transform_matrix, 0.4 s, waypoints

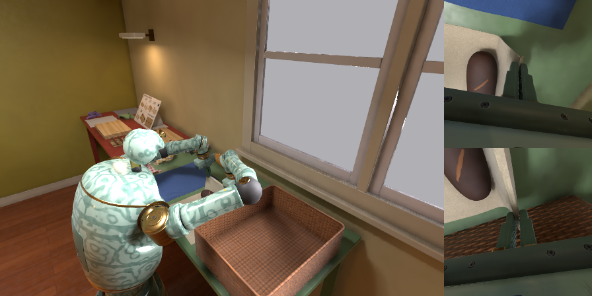R 549 -155 111, 18 -12 -97, 98 -1 19, 8. L 551 101 110, 19 -6 -98, 98 0 19, 2. Base. Camera -99 -850 819, 56 71 -43, 79 -62 0
right matrix: 0.030 0.982 0.185 0.549 0.992 -0.006 -0.124 -0.155 -0.121 0.187 -0.975 0.111; gripper: 0.008
left matrix: 0.011 0.981 0.192 0.551 0.998 0.001 -0.062 0.101 -0.061 0.192 -0.979 0.110; gripper: 0.002
base: 0.000 0.000 0.000

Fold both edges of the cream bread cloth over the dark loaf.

right matrix: 0.040 0.963 0.266 0.509 0.992 -0.006 -0.124 -0.154 -0.118 0.269 -0.956 0.110; gripper: 0.007
left matrix: 0.016 0.961 0.277 0.512 0.998 0.002 -0.064 0.100 -0.062 0.278 -0.959 0.110; gripper: 0.000
